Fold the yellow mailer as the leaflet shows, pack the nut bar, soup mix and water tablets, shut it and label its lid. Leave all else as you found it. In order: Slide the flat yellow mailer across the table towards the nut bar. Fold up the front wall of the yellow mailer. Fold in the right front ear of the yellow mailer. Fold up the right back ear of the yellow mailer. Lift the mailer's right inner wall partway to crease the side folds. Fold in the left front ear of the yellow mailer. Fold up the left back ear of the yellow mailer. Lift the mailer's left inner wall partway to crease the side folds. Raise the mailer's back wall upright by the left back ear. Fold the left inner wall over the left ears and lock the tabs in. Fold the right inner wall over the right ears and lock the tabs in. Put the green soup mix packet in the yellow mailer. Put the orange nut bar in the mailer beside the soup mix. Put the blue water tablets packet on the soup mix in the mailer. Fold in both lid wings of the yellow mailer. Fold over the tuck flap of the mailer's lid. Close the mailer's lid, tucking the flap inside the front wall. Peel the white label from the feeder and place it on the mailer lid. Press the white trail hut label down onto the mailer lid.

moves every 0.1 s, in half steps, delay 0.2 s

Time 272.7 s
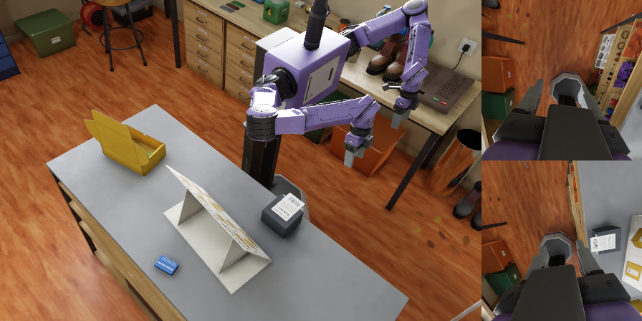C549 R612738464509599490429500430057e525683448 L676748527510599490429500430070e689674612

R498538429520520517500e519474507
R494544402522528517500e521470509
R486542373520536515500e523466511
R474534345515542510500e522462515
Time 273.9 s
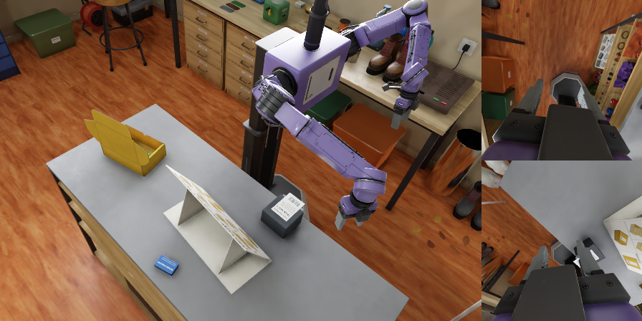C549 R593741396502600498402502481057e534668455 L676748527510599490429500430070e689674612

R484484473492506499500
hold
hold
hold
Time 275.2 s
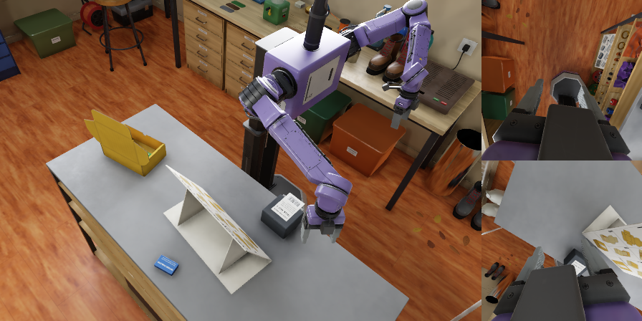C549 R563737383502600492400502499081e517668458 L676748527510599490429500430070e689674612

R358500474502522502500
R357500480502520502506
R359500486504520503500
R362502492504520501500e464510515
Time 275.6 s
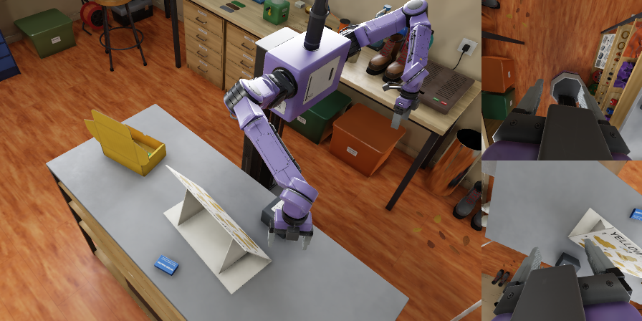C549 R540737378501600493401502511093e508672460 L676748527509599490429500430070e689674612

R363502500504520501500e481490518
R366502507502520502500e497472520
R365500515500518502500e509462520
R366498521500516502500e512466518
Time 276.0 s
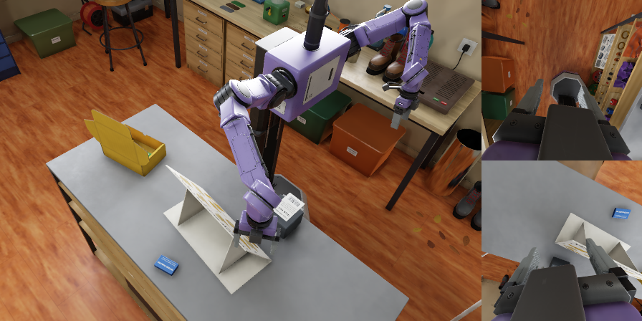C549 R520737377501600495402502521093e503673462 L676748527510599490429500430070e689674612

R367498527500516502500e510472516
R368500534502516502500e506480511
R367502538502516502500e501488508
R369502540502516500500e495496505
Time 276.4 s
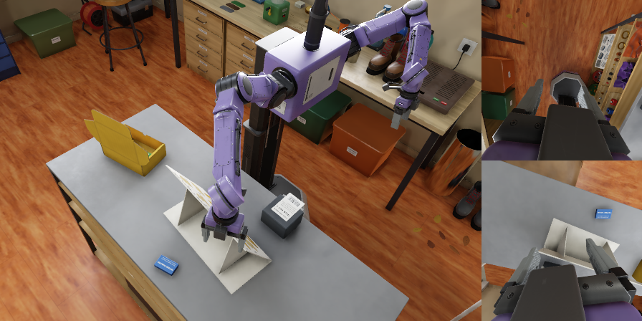C549 R497738380500600495405501531093e504667465 L676748527510599490429500430070e689674612

R371504542502516500500e494504501
R375510543502514500500e495512493
R385522540502514502500e496520487
R400536534502514502500e497528481
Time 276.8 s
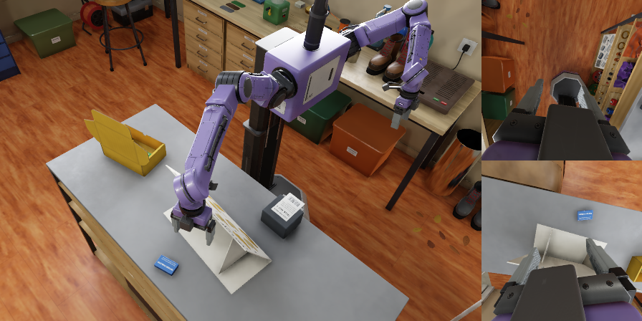C549 R473738387499600496408501540093e503666466 L676748527510599490429500430070e689674612

R423552527e499530480
R442566522500506502500e503530476
R461582517498502502500e510530475
R474592512e514536472
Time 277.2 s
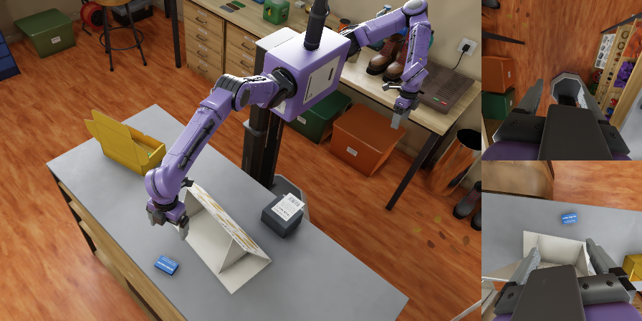C549 R458743392499600497411500546093e503670464 L676748527510599490429500430070e689674612

R484604510495500503500
R489608508
R493612507
R493612507496500501500
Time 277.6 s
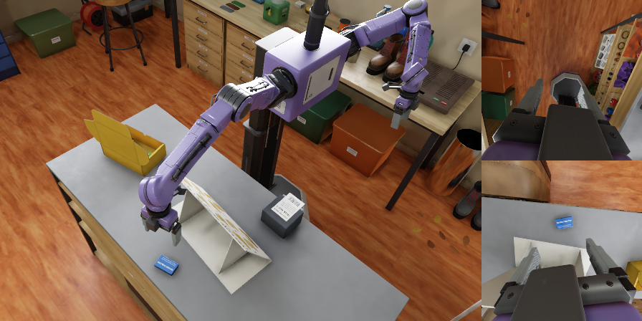C549 R453759395497600495412500547093e504677459 L676748527510599490429500430070e689674612

R495612507496500501500
R495606507
R497576506498500502500
R498542502
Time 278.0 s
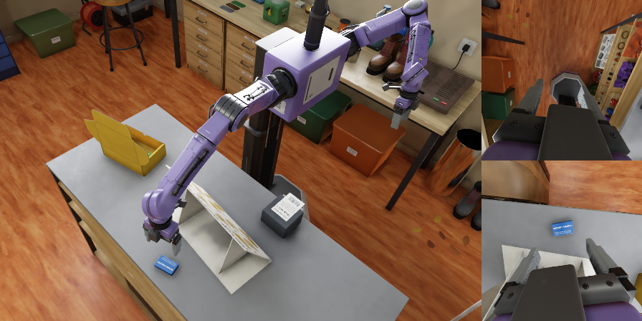C549 R451778396497600494412500547093e501686457 L676748527510599490429500430070e689674612

hold
hold
hold
hold
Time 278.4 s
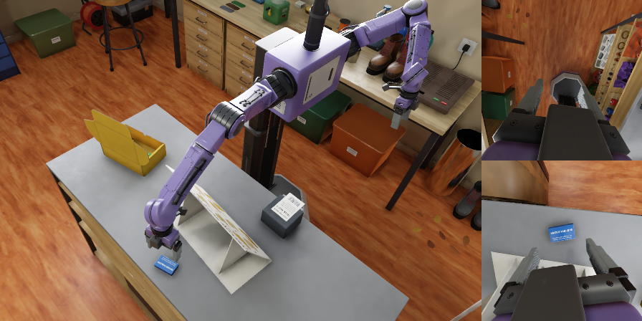C549 R451786396496600493412500547093e500689456 L676748527510599490429500430070e689674612

hold
R500526500498500502500
R500554500496500501500
R500578500495500503500
R500584498493500503500
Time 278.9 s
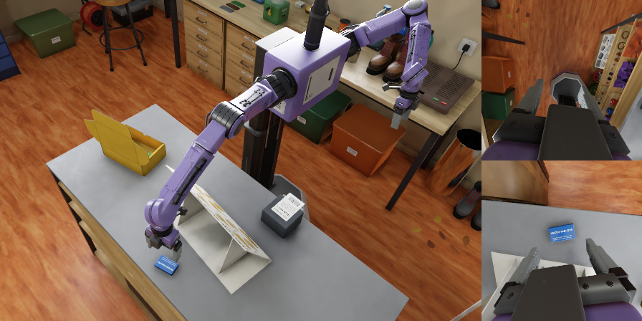C549 R451786396496600493412500547093e500689456 L676748527510599490429500430070e689674612

R500586498493500503500
R500582498
R500572498496498501500
R500554498
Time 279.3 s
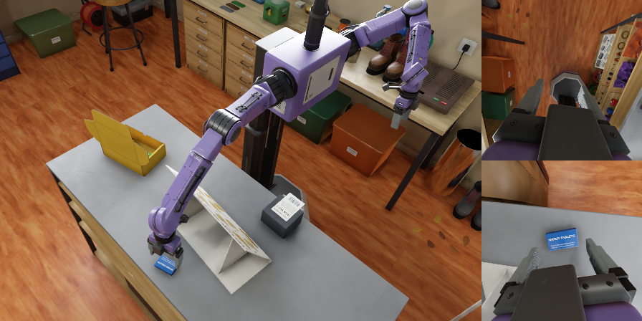C549 R451800396494599490412499547093e497697456 L676748527510599490429500430070e689674612

R498534500
hold
hold
R500500498498502500497
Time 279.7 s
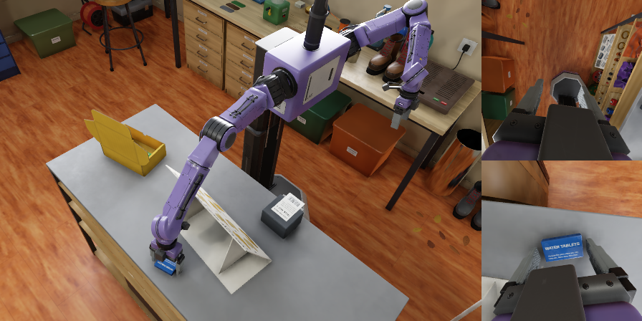C549 R451810396493599488411500546093e494706458 L676748527510599490429500430070e689674612

R502498500500502500496
R502500500500500500497
hold
R500500500500500500497
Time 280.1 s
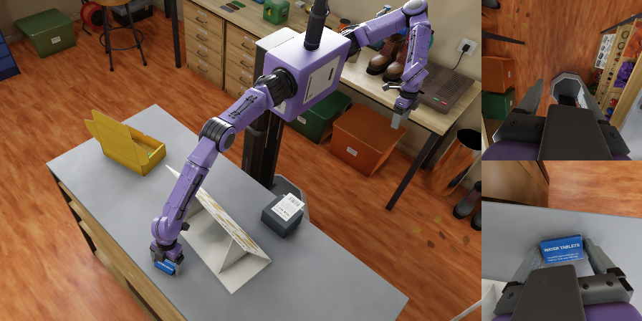C549 R451811396493599488411500547089e493706458 L676748527510599490429500430070e689674612

hold
R500498500500500500497
hold
R500500500500500500497
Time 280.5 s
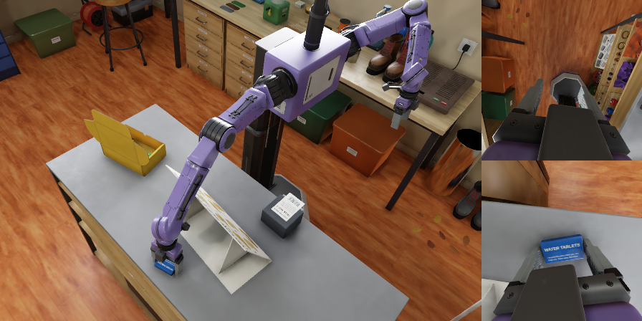C549 R451811396493599488411500546080e494706458 L676748527510599490429500430070e689674612

R500500500
R500500500500500500497
hold
R500500500500500500497
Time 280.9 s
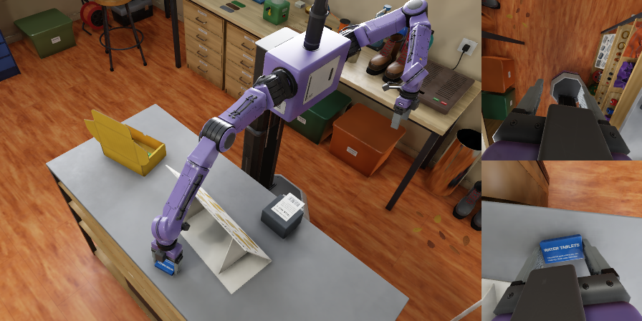C549 R451811396493599488411500546075e493706458 L676748527510599490429500430070e689674612

hold
hold
hold
hold
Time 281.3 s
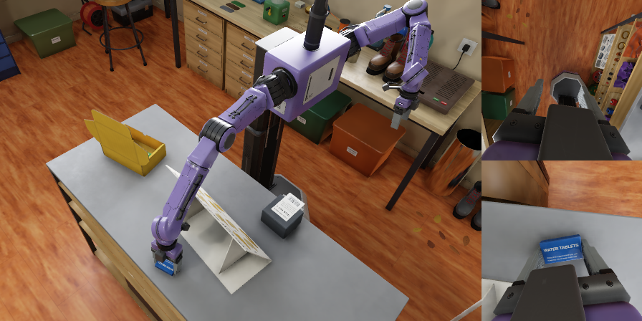C549 R451811396493599488411500546073e493706458 L676748527510599490429500430070e689674612

hold
R500474500
R500446500
R500412500502500498500
R500394502505500497500
R500382502508500497500
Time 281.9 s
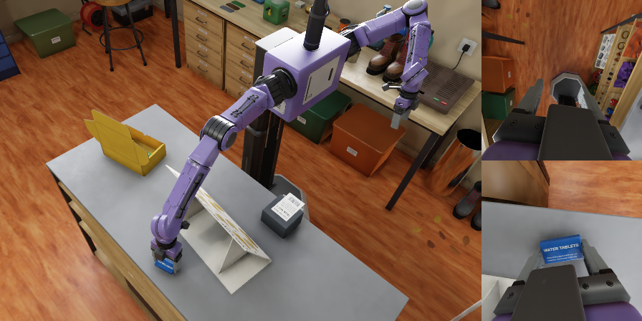C549 R451804396494599488411500546073e496700456 L676748527510599490429500430070e689674612

R500378502509500495500
R502374498508502497500
R505370497507502497500
R507366495507500497500
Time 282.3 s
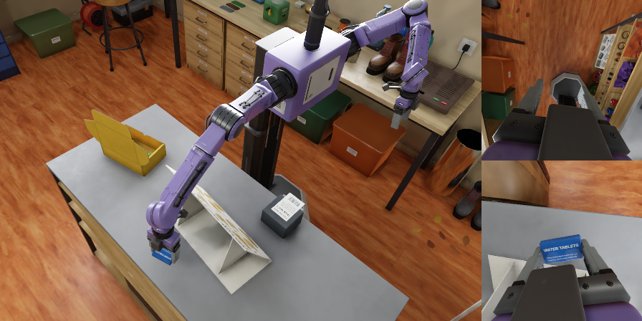C549 R451785396496600492411500546073e500688456 L676748527510599490429500430070e689674612

R509364493
R509364493504500499500
R509364493504500499500e523454511
R515372492504500499500e525460508
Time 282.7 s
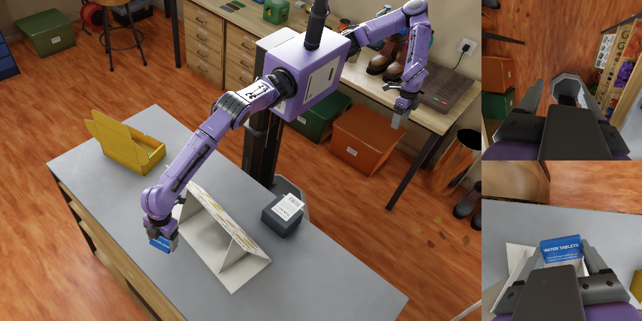C549 R452762395497600494412500547073e504678458 L676748527510599490429500430070e689674612

R525382492
R544398490504496499500
R564414489502492498500
R589436488500486498500
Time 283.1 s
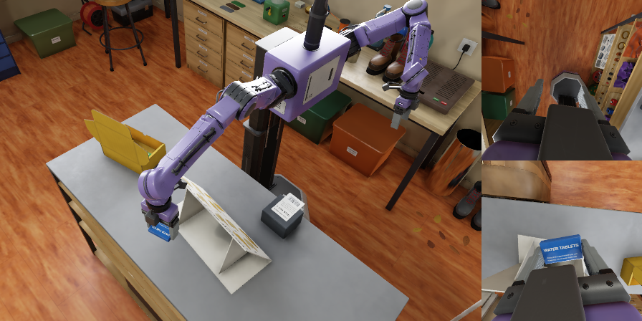C549 R456742393498600496411500546073e509671460 L676748527510599490429500430070e689674612

R609454487500480500500
R625470486498478500500
R635478485500476500500
R639484486498478498500
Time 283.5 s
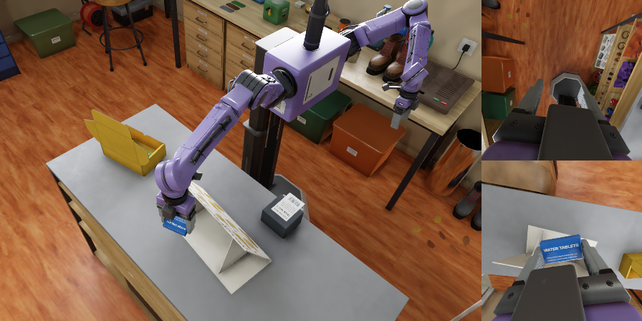C549 R472733391498600496407500538073e518662462 L676748527510599490429500430070e689674612

R639486486498478498500
R641488490498478498500
R641488492498476500500e574474519
R642486498498476500500
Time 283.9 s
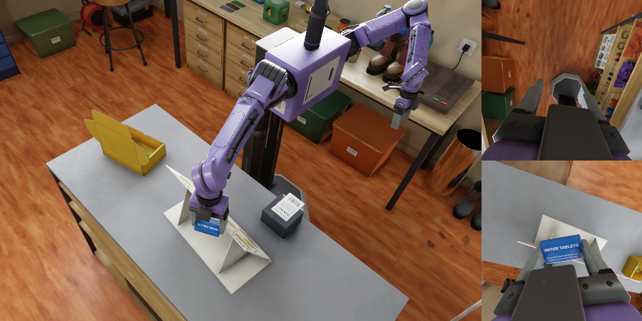C549 R495731389499600495403500526073e530655465 L676748527510599490429500430070e689674612

R641486502498476500500
R640486508498476498500
R638486512500476498500
R637486518498474498500
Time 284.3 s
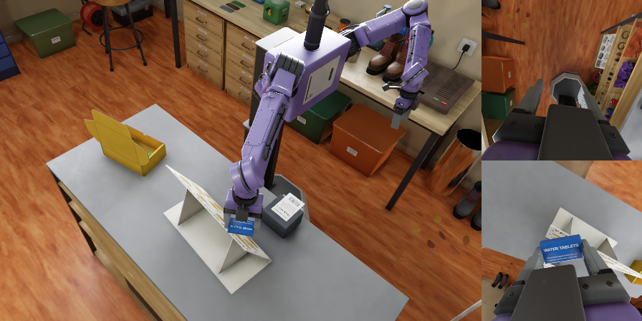C549 R516729388499600493401500514073e540652468 L676748527510599490429500430070e689674612

R638486522498474498500
R637486528498474500500
R637486534498474500500e557486542
R636486538498474500500e556490544
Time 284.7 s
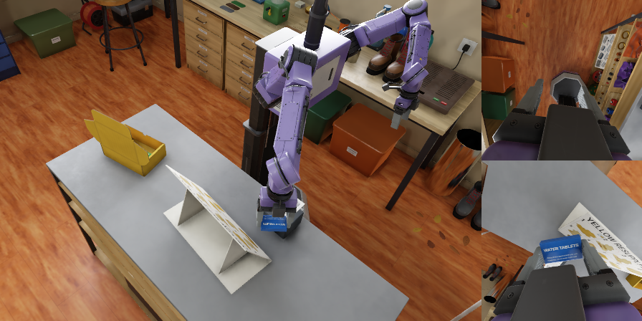C549 R541726392501600492400501497073e551648476 L676748527510599490429500430070e689674612

R636486540498472498500e552492544
R636486540498472498500
R636486540498474498500
R634488539498474500500
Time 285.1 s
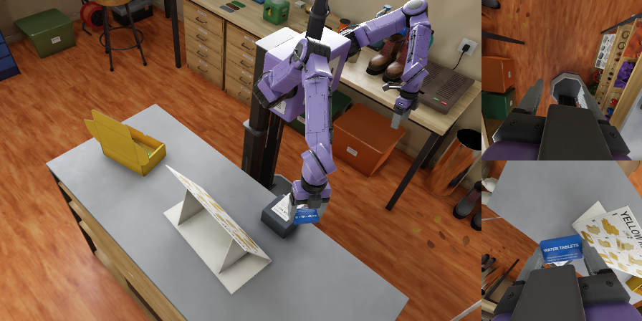C549 R564724398502600491402501482073e560647483 L676748527510599490429500430070e689674612

R626488538498476500500
R591492527500482500500
R552496516500490498500
hold
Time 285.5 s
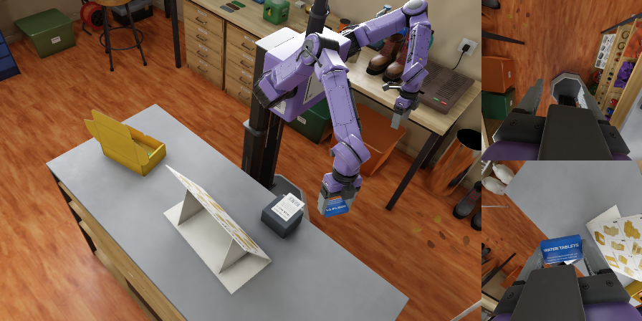C549 R583722403503599490405500470073e566646488 L676748527510599490429500430070e689674612

hold
hold
hold
hold
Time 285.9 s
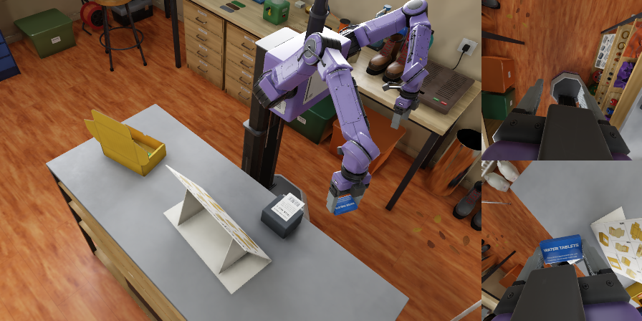C549 R587722404504599491406501467073e567647489 L676748527510599490429500430070e689674612

hold
R500502502
R499510506
R502524514500498500500
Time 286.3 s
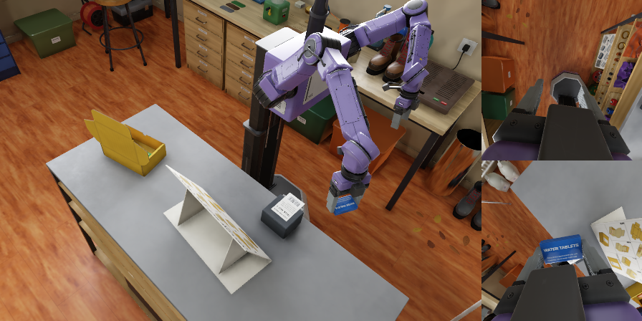C549 R587722405504599491406501467073e567647489 L676748527510599490429500430070e689674612

R507540523e497496506
R509558534500496500500e489492506
R512572546500494500500e481488505
R514586561500492500500e473486504
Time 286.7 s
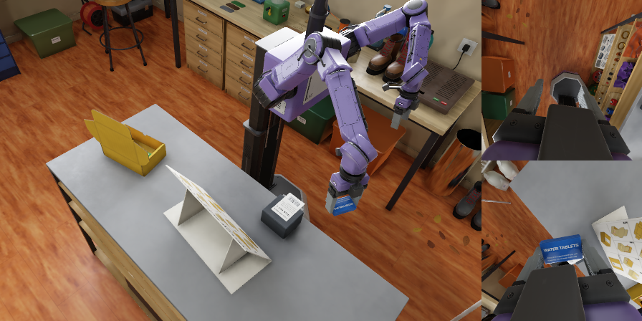C549 R588728408505599491406501466073e567646490 L676748527510599490429500430070e689674612

R517598579498490500500e464484501
R521604594498486500500e454484493
R523600606498480500500e447486486
R527590611500476500500e445490478
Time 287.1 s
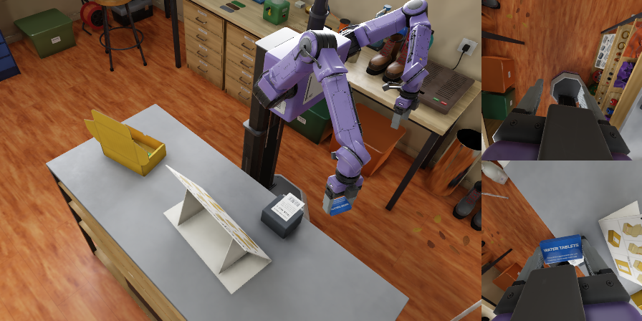C549 R590743419505599490408501462073e562644490 L676748527510599490429500430070e689674612

R528580615500474500500e445496472
R530566613498470498500e450502469
R532554614498468498500e453506465
R535540610500464498500e453510461
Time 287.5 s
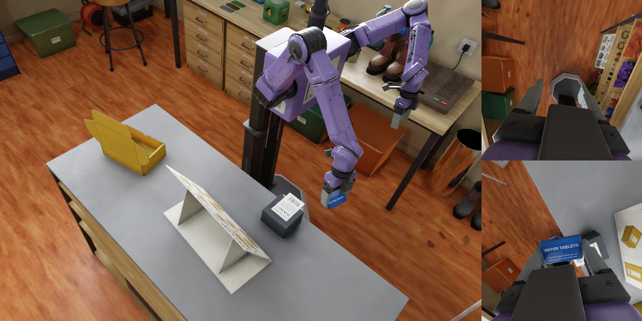C549 R595758437506599491414500449073e553643486 L676748527510599490429500430070e689674612

R537528608500464500500e453518451
R538518604500462500500e447530436
R535510596500462498500e436548414
R529504583498466498500e428572397
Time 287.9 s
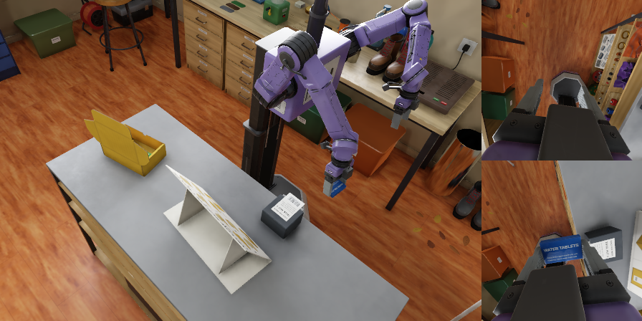C549 R600763454507599492424500435073e548644482 L676748527510599490429500430070e689674612

R521500564498474498500e425594388
R518496547498482498500e429614391
R516492533498488498500e438626400
R515488520e449628416
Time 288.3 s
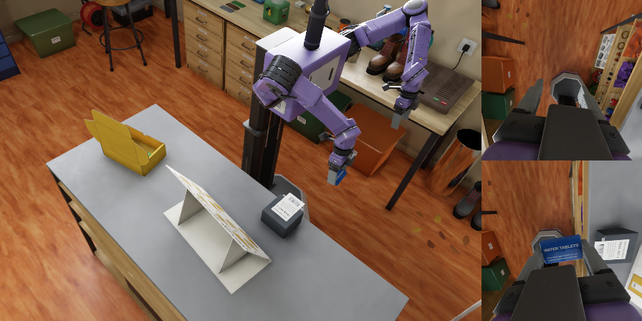C549 R605764468509599493438500422073e537654467 L676748527510599490429500430070e689674612

R515482508498498498500e462614438
R515478496498504498500e472596456
R516472486498508498500e480576469
R515468478500512498500e485564478
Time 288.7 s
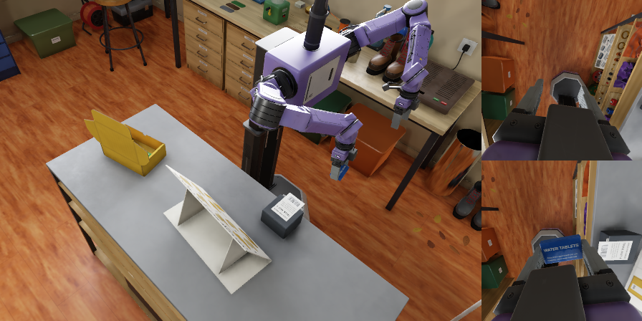C549 R607762471510599493441500419073e528674452 L676748527510599490429500430070e689674612

R514466472500516500500e492548485
R511466467500518500500e490540488
R509466467498518500500e493528493
R504470470498516500500e493520495
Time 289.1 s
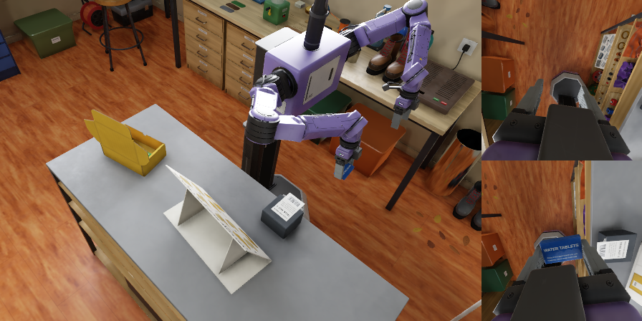C549 R610756467510599491435500424073e525687447 L676748527510599490429500430070e689674612

R503476478498512500500e494512497
R502486488
R501492494500504500500
hold
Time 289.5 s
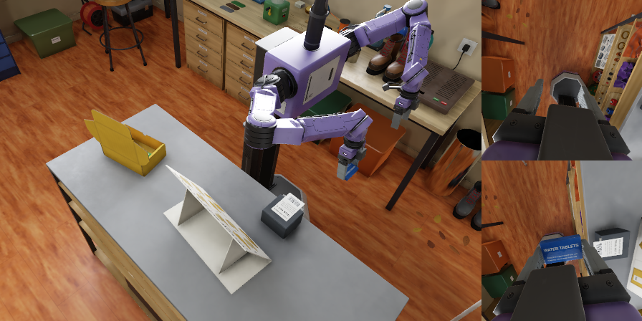C549 R610752463510599490429500430073e524689447 L676748527510599490429500430070e689674612

hold
R500500500
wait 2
B497500500
B490500500
B481500500
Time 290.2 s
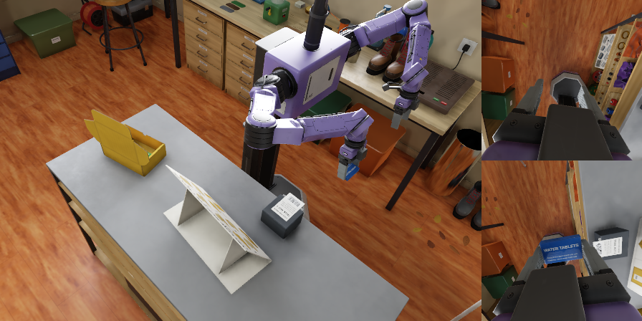C549 R611752462510599490428500430073e524689447 L676748527510599490429500430070e688674612

B472500500
B463500500
B455500499
B448500499
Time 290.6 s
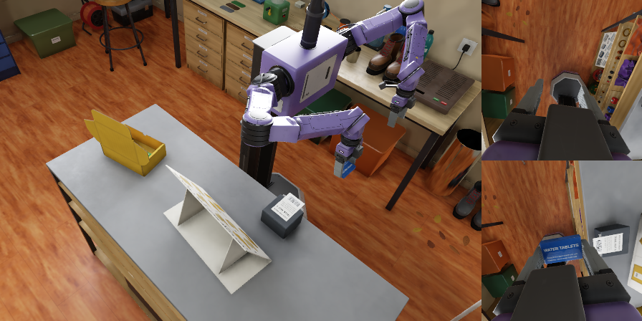C549 R605752468509599490429500430073e517689454 L670749533509599491429500430070e681674619

B442500499
B436500500
B431500500
B428500499
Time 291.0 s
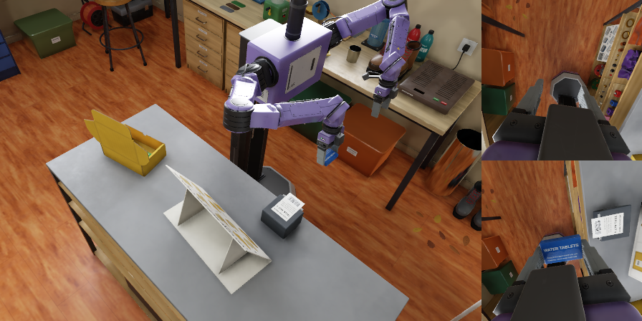C549 R590752483509599490428500430073e501689470 L655749548509599491429500430070e665674635

B425500499
B424500499
B423500500
B424500500
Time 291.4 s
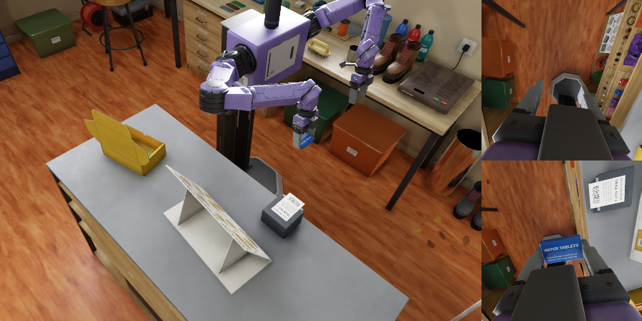C549 R569752504509599490428500430073e480689491 L634748569510599490429500430070e644674656

B426500500
B429500500
B433500499
B437500499
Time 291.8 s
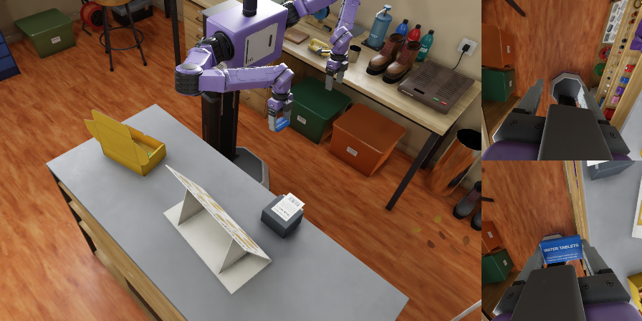C549 R547752526510599490428500430073e459689512 L613748590510599490429500430070e623674677

B443500499
B450500500
B458500500
B466500500
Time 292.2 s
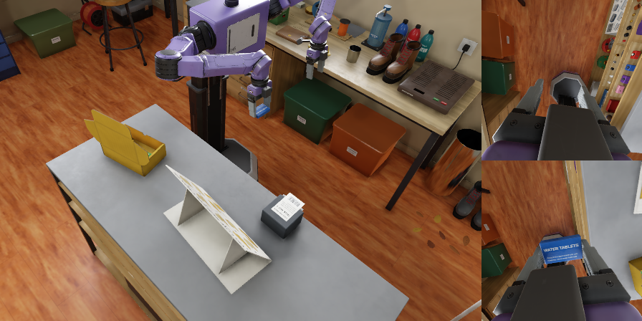C549 R530752543510599490428500430073e442689529 L595748608510599490429500430070e607674694

B475500500
B484500500
B493500500
hold
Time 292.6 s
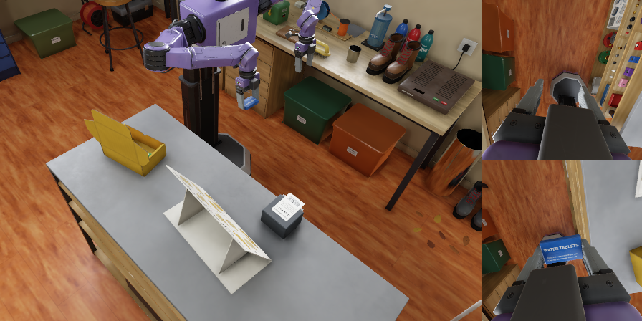C549 R521752552510599490428500430073e435689536 L587748616510599490429500430070e600674701

hold
hold
hold
hold
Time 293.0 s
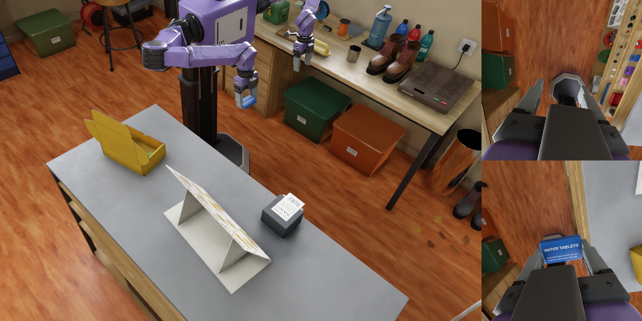C549 R521752553509599490428500430073e434689537 L586749617509599490429500430070e599674702

hold
hold
hold
B500500499
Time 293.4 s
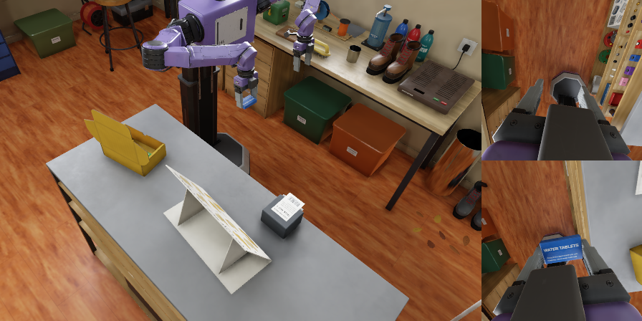C549 R520752553510599490428500430073e434689537 L586748617510599490429500430070e599674702

B500500494
B501500486
B501500476
R498500498 L498500498 B502500467
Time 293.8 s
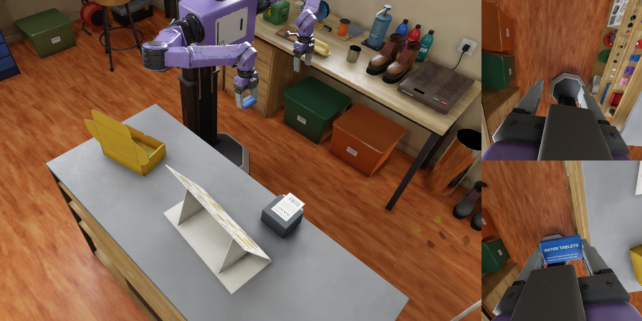C549 R520752553509599490428500431073e434689538 L586748617509599490428500430070e599674702

B502500460
L498500498 B503500453
R498500500 B503500446
B504500438
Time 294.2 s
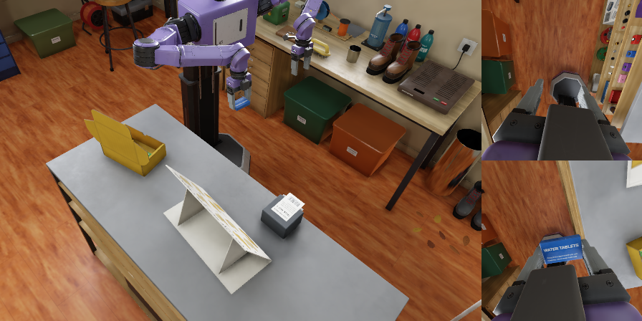C549 R509752549508599489421500438073e420689543 L581748606508599489422500438070e603674687

R498500500 B504500432
L498500498 B504500427
B504500423
B505500419
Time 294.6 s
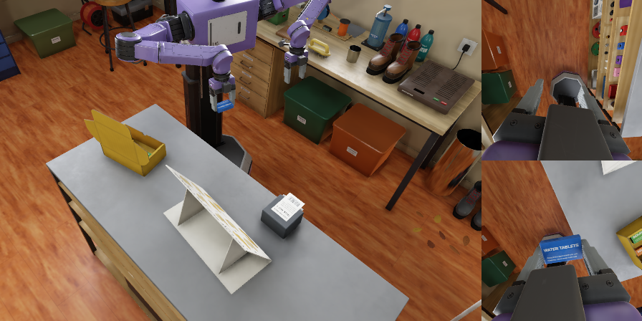C549 R490752544506599488412500453073e400689555 L571749588506599488412500452070e607674662

R498500502 B505500415
B505500412
B505500410
L498498502 B505500410
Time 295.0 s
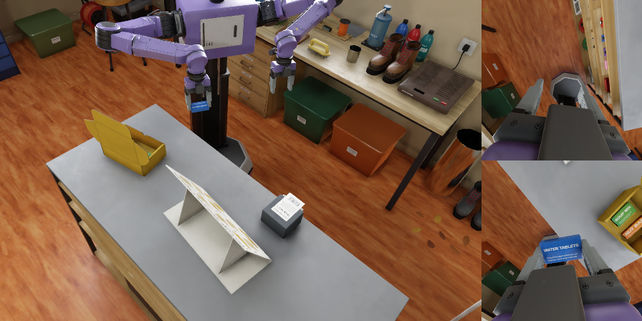C549 R467752543504599487404500471073e384690569 L555748569504599487404500470070e605674639

B505499409
B505499410
B505499411
B505499414
